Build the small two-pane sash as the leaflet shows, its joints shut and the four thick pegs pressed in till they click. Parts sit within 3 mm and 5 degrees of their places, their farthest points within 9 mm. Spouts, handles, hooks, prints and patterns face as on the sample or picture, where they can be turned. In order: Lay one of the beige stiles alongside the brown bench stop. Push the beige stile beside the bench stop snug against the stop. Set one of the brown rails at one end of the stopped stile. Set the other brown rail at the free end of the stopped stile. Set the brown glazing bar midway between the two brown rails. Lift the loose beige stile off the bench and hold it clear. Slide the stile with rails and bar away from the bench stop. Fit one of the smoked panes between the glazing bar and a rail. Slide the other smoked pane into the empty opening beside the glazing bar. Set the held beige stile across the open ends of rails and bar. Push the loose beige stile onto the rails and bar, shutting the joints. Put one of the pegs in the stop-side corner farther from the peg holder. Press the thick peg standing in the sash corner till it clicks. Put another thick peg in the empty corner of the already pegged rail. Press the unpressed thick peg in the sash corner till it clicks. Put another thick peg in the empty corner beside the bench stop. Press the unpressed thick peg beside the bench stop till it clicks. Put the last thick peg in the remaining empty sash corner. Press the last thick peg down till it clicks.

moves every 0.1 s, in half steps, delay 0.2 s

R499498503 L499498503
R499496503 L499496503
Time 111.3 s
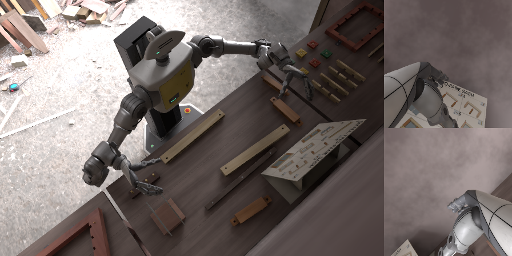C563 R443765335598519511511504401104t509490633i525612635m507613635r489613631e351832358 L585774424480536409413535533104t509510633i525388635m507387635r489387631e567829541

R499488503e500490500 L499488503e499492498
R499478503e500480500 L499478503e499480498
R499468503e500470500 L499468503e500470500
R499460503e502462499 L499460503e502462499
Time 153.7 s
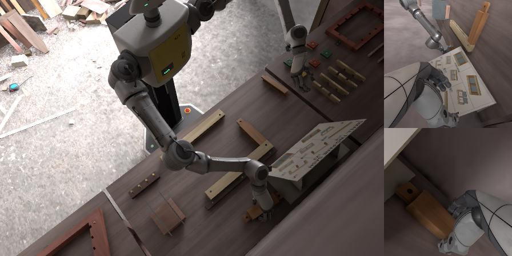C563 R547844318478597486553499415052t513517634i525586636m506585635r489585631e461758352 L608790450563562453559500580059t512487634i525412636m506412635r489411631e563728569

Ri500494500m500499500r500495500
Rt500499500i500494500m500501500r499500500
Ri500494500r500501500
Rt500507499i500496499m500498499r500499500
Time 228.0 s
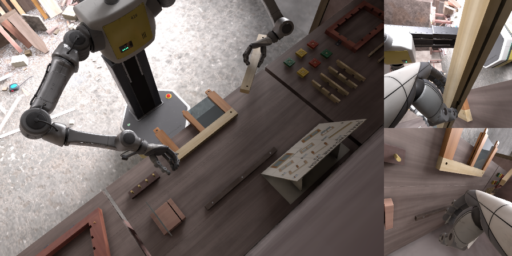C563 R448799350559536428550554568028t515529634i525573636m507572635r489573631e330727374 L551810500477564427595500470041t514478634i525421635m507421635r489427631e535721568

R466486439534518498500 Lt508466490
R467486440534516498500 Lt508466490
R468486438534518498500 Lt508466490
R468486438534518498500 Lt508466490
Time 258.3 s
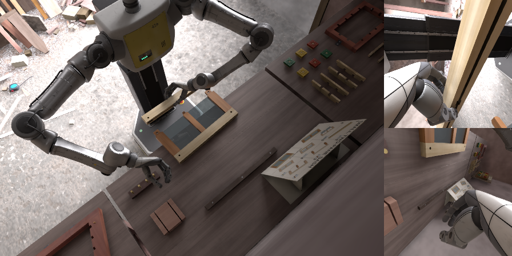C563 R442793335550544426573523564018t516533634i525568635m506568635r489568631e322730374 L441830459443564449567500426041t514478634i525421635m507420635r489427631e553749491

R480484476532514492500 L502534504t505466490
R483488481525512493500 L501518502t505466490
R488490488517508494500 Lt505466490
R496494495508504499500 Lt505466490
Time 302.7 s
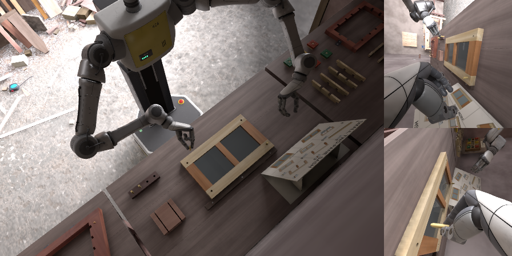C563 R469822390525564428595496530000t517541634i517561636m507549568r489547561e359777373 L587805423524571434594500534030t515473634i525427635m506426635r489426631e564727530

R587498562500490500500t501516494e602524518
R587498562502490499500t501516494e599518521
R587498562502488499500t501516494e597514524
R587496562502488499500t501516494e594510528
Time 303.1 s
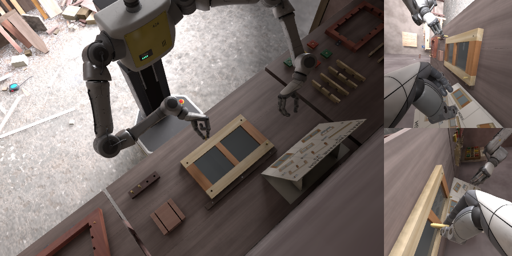C563 R488822403530564429593497536000t517541634i517560636m507549568r489547561e381784376 L587805423524571434594500534030t515473634i525427635m506426635r489426631e564727530

R587496562499490498500t501516494e594506532
R587496562499490498500t501516495e593502535
R587498562502490499500t501515495e590498539
R586498560502488499500t501516494
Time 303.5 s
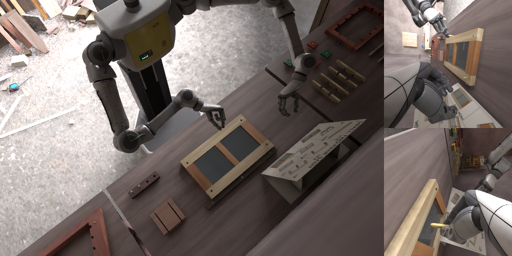C563 R507822416535564432590497543000t517541634i517561636m507549568r489547561e402787382 L587805423524571434594500534030t515473634i525427635m506426635r489426631e564727530

R577496555502490499500t501516494
R564500546502492499500t501516494
R543512531502494499500t501515494
R523524516t501516494
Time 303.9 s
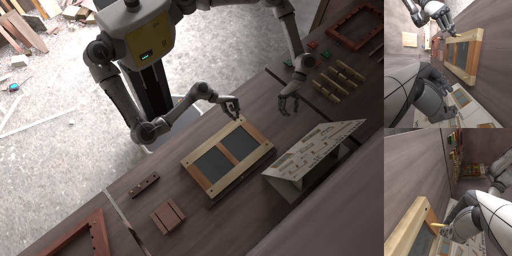C563 R526822429539564434587497549000t517541634i517561636m507549568r489547561e419786391 L587805423524571434594500534030t515473634i525427635m506426635r489426631e564727530

R507530506499498498500t501516494e503508512
R498528501t501516494
R496518500t501516494
Rt501516494
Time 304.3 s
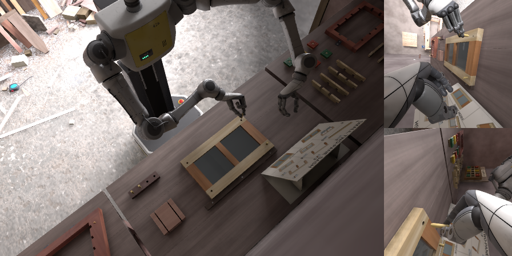C563 R533826433541564436586497551000t517541634i517561636m507549568r489547561e424788396 L587805423524571434594500534030t515473634i525427635m506426635r489426631e564727530

Rt500516495
Rt500516495
Rt500516494
Rt501516494
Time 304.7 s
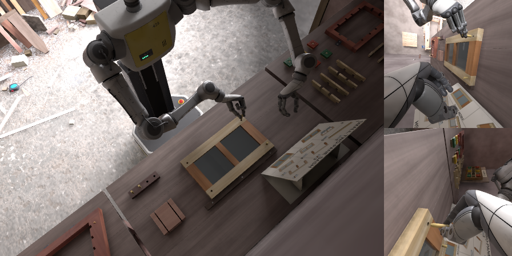C563 R532829433542564436586496552000t517541634i517561636m507549568r489547561e423789397 L587805423524571434594500534030t515473634i525427635m506426635r489426631e564727530

Rt500516494
R496496500t500515494
Rt500515494
R497498499t500516494
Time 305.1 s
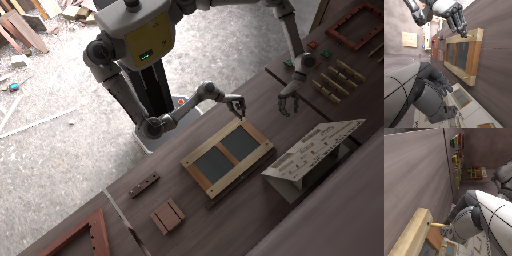C563 R532829433542564436586496552000t517541634i517561636m507549568r489547561e423789397 L587805423524571434594500534030t515473634i525427635m506426635r489426631e564727530

Rt500516494
Rt500516494
R496500502501500497500t500516494
R496504500501500493500t500516494
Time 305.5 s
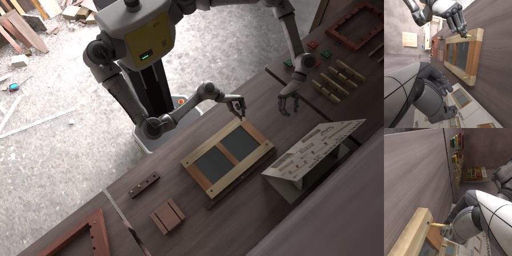C563 R532829433542564436586496552000t517541634i517560636m507549568r489547561e423789397 L587805423524571434594500534030t515473634i525427635m506426635r489426631e564727530

R496508500500500491500t500516494
R496512500t500516494
R497514499t500516494
R497514499499500498500t500516494
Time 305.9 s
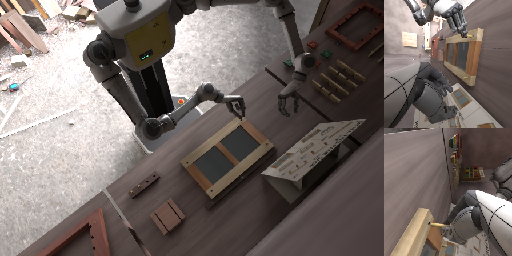C563 R532830433544563436585493552000t517541634i517560636m507549568r489547561e421790397 L587805423524571434594500534030t515473634i525427635m506426635r489426631e564727530

R498516501t500516494
R496520502t500516494
R496520502t500516494
R498516501t500516494
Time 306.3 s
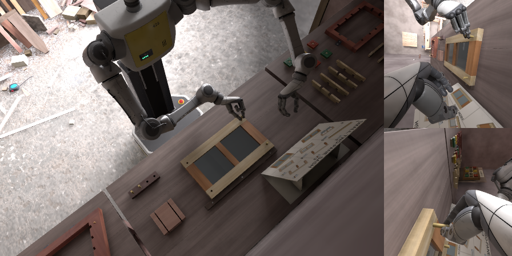C563 R532833433545562436585492551000t517541634i517561636m507549568r489547561e420793399 L587805423524571434594500534030t515473634i525427635m506426635r489426631e564727530

R497510499t500516494
Rt500516494
Rt500516494
Rt500516494
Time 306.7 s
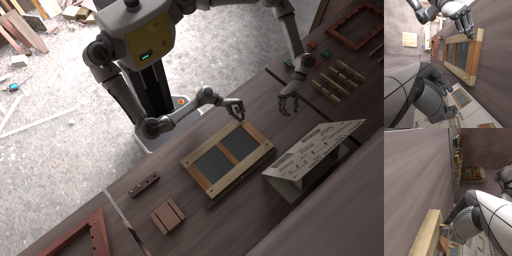C563 R532837433545562436585492552000t517541634i517561636m507549568r489547561e420794400 L587805423524571434594500534030t515473634i525427635m506426635r489426631e564727530

Rt500516494
Rt500508497i502491497
Rt500499500i500499500
R498498501i500501500
hold
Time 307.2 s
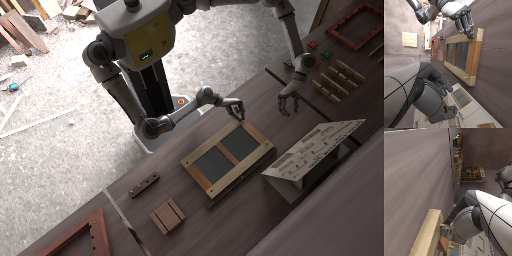C563 R532837433545562436585492552000t517540634i518561636m507549568r489547561e419794400 L587805423524571434594500534030t515473634i525427635m506426635r489426631e564727530

Rt500499500i500501500
hold
Rt499496500i499504500
Ri499504499
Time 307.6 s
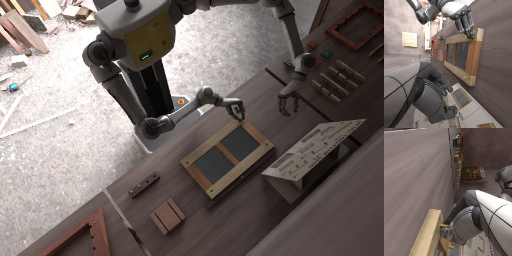C563 R532837433545562436585492552001t517539634i517563636m507549568r489547561e419794400 L587805423524571434594500534030t515473634i525427635m506426635r489426631e564727530

Ri499504499m500500502r500499502
Rm500499505r500498505
R497494499i500501500m500497506r500499506
R497488499i500499500m500499507r500499506
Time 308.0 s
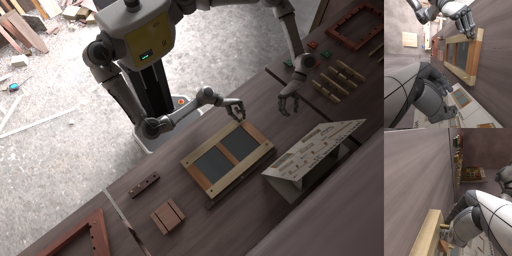C563 R532837433545562436585492552006t516535634i517567636m507549569r489546562e419794400 L587805423524571434594500534030t515473634i525427635m506426635r489426631e564727530

R498480501r500499505
R496474502m499501505r500499504e510486489
R498476501m499500502r500499503
R498482501m500500502
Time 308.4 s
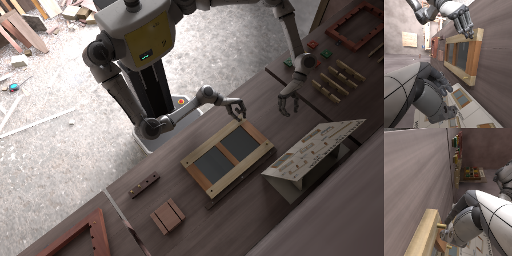C563 R532835433545562436585492552006t516535634i517566636m507547576r489544569e420794399 L587805423524571434594500534030t515473634i525427635m506426635r489426631e564727530

R499488503m500500502
hold
hold
Rt500501500i500498500
